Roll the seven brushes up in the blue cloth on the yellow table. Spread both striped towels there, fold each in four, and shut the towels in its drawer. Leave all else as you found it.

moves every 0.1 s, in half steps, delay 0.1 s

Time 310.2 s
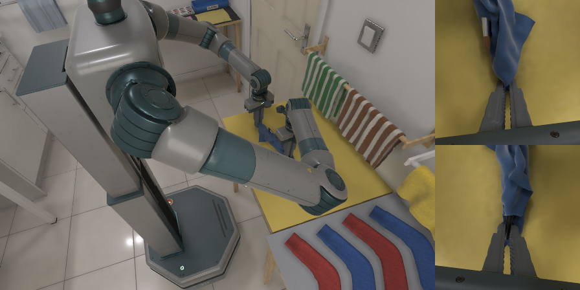C550 R557714405500600500593500536009e550635321 L531720458500600500410500456008e476631519

L498502499
hold
L498504499
hold
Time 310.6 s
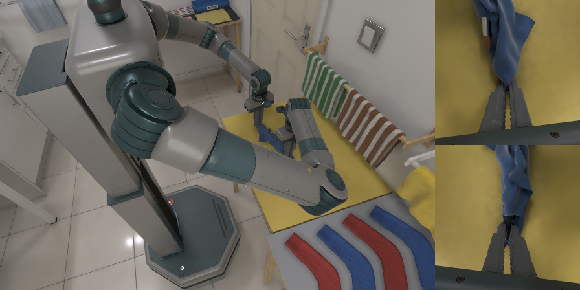C550 R557714405500600500593500536009e550635321 L531720458500600500410500456008e476631519

hold
hold
L498502499
hold
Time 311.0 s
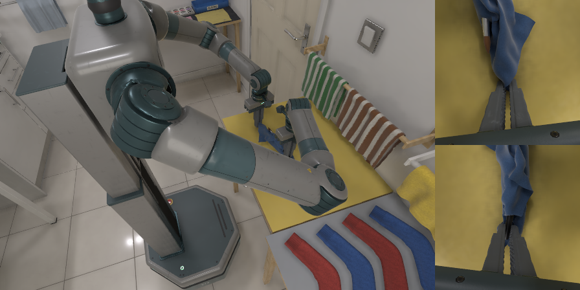C550 R557714405500600500593500536009e550635321 L531720458500600500410500456008e476631519

L498504499
hold
hold
hold
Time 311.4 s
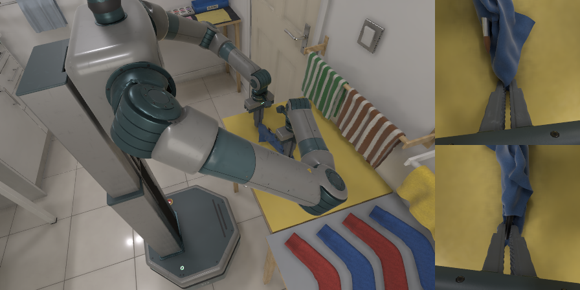C550 R557714405500600500593500536009e550635321 L531720458500600500410500456008e476631519

hold
L498502499
hold
L498504499
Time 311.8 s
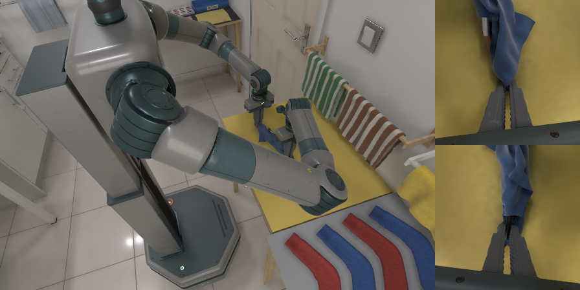C550 R557714405500600500593500536009e550635321 L531720458500600500410500456008e476631519

hold
hold
hold
hold
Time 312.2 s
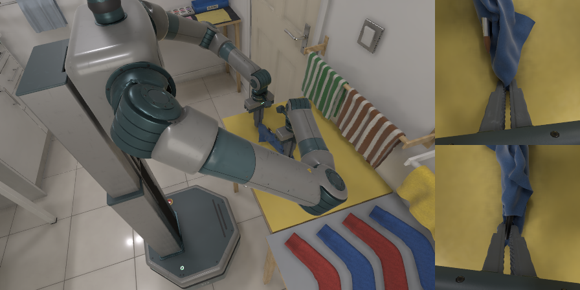C550 R557714405500600500593500536009e550635321 L531720458500600500410500456008e476631519

L498502499
hold
L498504499
hold
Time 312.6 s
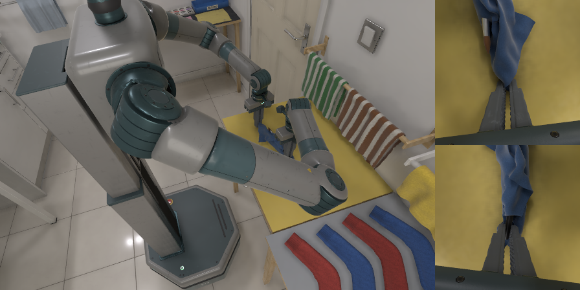C550 R557714405500600500593500536009e550635321 L531720458500600500410500456008e476631519

hold
hold
hold
hold
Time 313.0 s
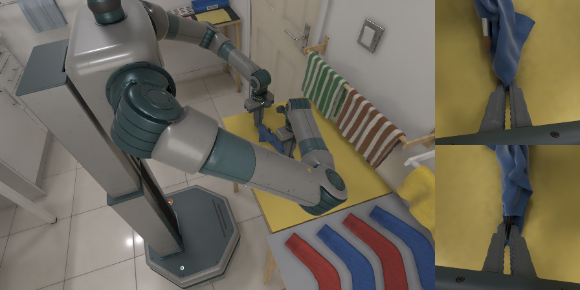C550 R557714405500600500593500536009e550635321 L531720458500600500410500456008e476631519

hold
hold
hold
hold
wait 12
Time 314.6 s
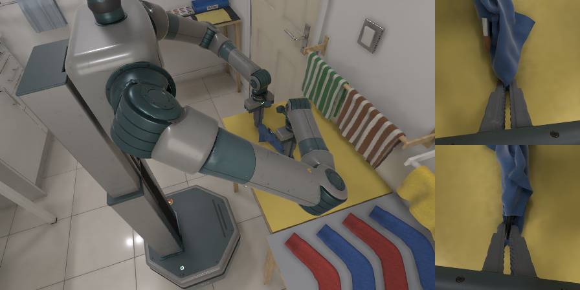C550 R557714405500600500593500536009e550635321 L531720458500600500410500456008e476631519

hold
hold
hold
hold
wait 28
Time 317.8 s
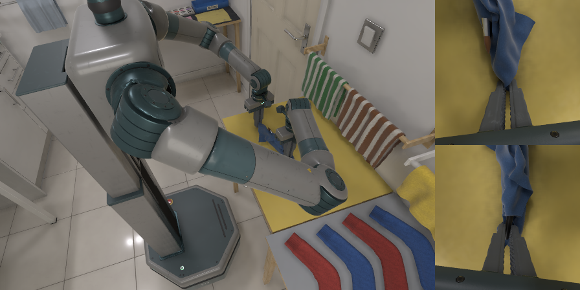C550 R557714405500600500593500536009e550635321 L531720458500600500410500456008e476631519

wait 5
L498498499
L498496499
hold
hold
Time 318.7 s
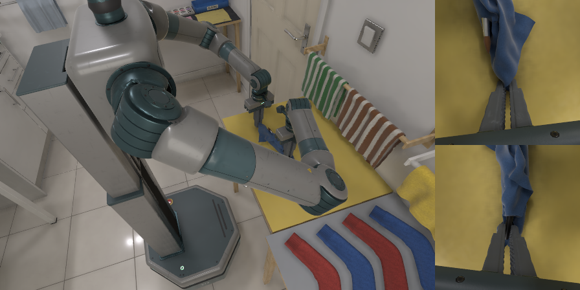C550 R557714405500600500593501536009e550635321 L531720458500600500410500456008e476631519

hold
hold
hold
hold
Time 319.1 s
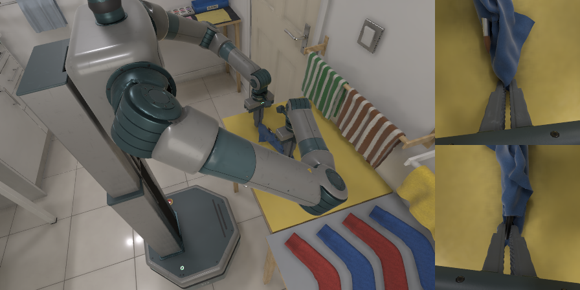C550 R557714405500600500593500536009e550635321 L531720458500600500410500456008e476631519

hold
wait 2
R499498496
R500498492
R502498488
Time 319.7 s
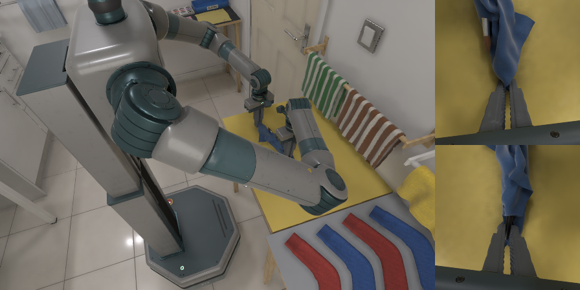C550 R557714405500600500593500536009e550635321 L531720458500600500410500456008e476631519

R504498487
R504498487
R505498485
R505498485
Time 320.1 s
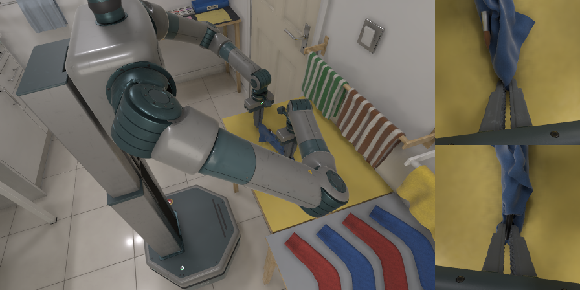C550 R558714403500600500593500536009e550635319 L531720458500600500410500456008e476631519

R505498485
R505498485
R503496484
R503496484
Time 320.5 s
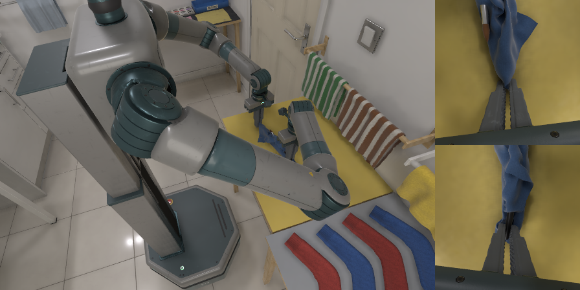C550 R559714401500600500593500536009e550635318 L531720458500600500410500456008e476631519

R505496485
R505498485
R505498485
R505496485
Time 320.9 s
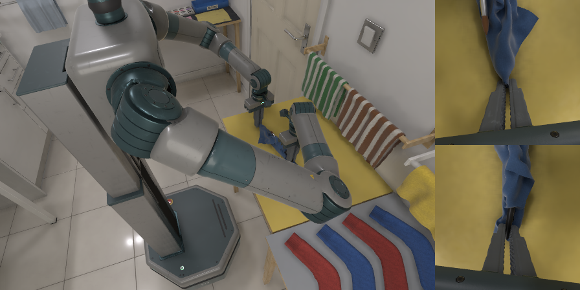C550 R560713399500600500593500536009e550634315 L531720458500600500410500456008e476631519

R505496485
R505496485
R505498485
R505498485
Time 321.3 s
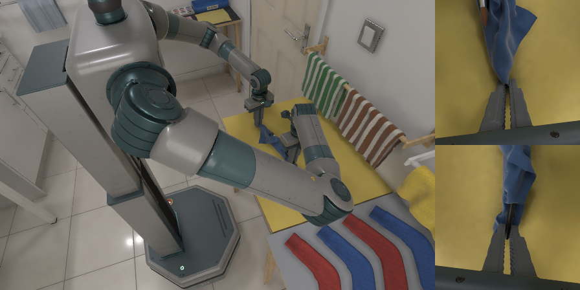C550 R560713397500600500593501536009e550634314 L531720458500600500410500456008e476631519

R505498485
R502496488
hold
hold
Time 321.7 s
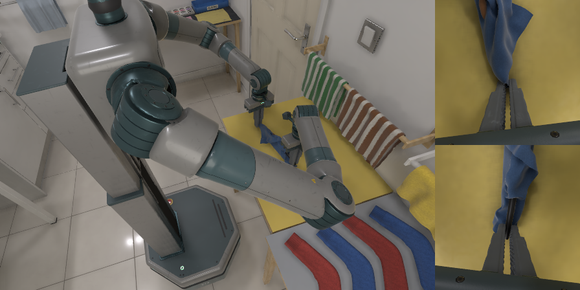C550 R561713395500600500593500536009e550633312 L531720458500600500410500456008e476631519

hold
hold
hold
hold
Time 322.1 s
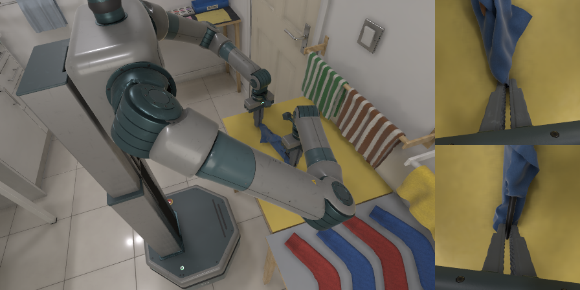C550 R561713394500600500593500536009e550633311 L531720458500600500410500456008e476631519

hold
hold
hold
hold
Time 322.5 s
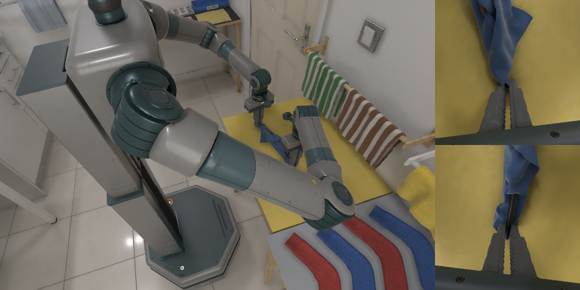C550 R561713394500600500593500536009e550633311 L531720458500600500410500456008e476631519

hold
hold
hold
hold
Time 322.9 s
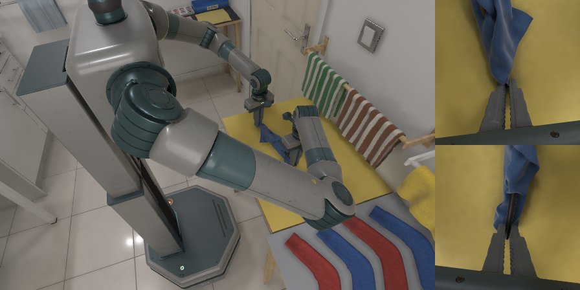C550 R561713394500600500593500536009e550633311 L531720458500600500410500456008e476631519

hold
hold
hold
hold
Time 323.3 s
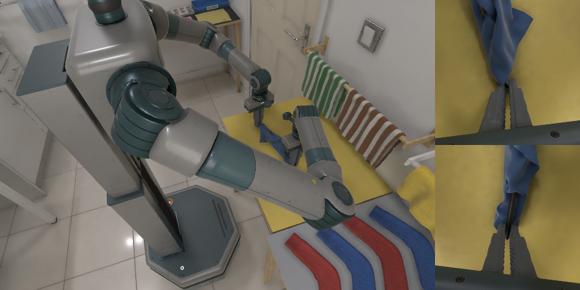C550 R561713394500600500593500536009e550633311 L531720458500600500410500456008e476631519

hold
hold
hold
hold
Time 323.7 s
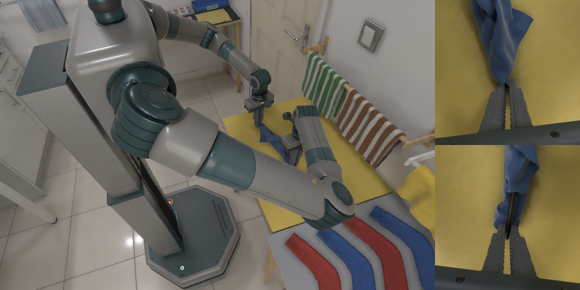C550 R561713394500600500593500536009e550633311 L531720458500600500410500456008e476631519

hold
hold
hold
hold
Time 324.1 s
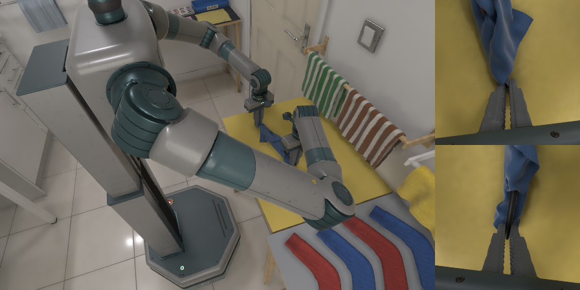C550 R561713394500600500593500536009e550633311 L531720458500600500410500456008e476631519

hold
hold
hold
hold
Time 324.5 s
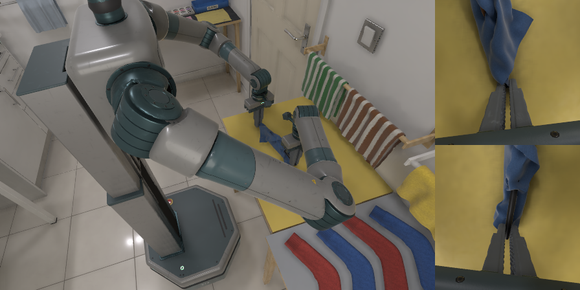C550 R561713394500600500593500536009e550633311 L531720458500600500410500456008e476631519

hold
hold
hold
hold
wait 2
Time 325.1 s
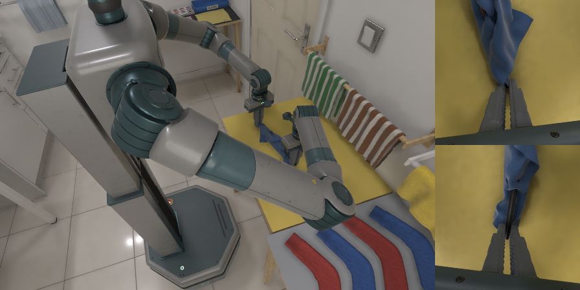C550 R561713394500600500593500536009e550633311 L531720458500600500410500456008e476631519

hold
hold
hold
hold
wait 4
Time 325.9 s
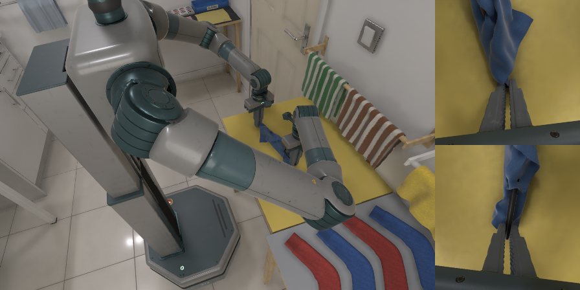C550 R561713394500600500593500536009e550633311 L531720458500600500410500456008e476631519

hold
hold
hold
hold
hold
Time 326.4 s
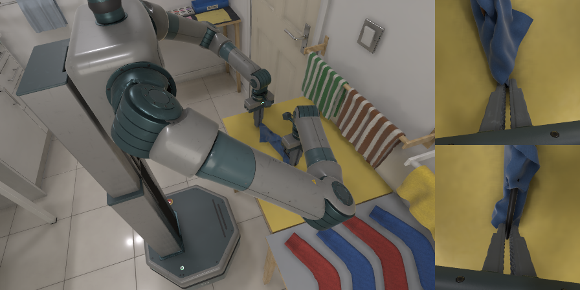C550 R561713394500600500593500536009e550633311 L531720458500600500410500456008e476631519

hold
hold
hold
hold
hold
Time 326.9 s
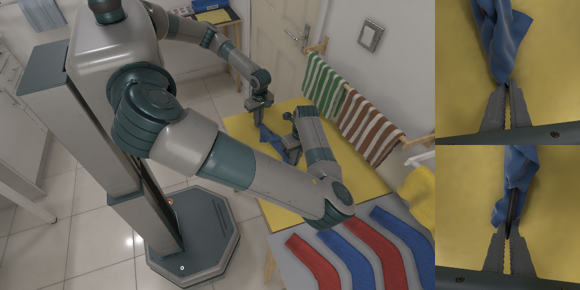C550 R561713394500600500593500536009e550633311 L531720458500600500410500456008e476631519

hold
hold
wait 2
R501498496
R502498492
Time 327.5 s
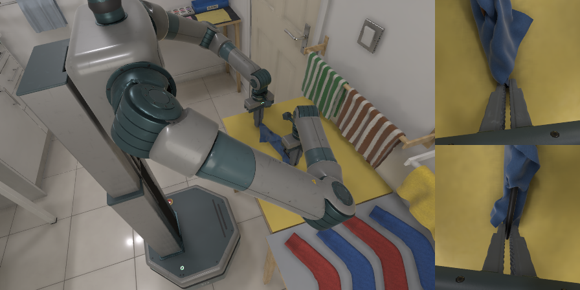C550 R561713394500600500593500536009e550633311 L531720458500600500410500456008e476631519

R503498489
R504498487
R505498485
R503498484
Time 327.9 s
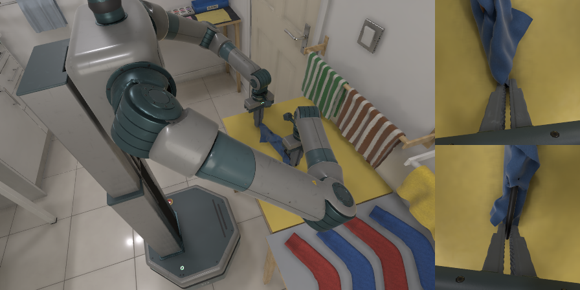C550 R562713393500600500593500536009e550633310 L531720458500600500410500456008e476631519

R503498484
R503498484
R505496485
R505496485
